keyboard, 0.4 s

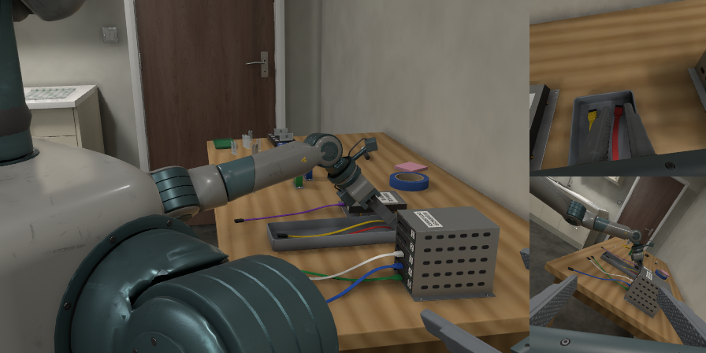R 234 295 505, -27 20 94, 88 -35 32, 128. L 290 467 1093, 68 73 9, 14 0 -99, 22. Camera 496, -1 30 95, 100 2 0

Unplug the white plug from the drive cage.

L> a42 r50 s37 e1 j1 z3
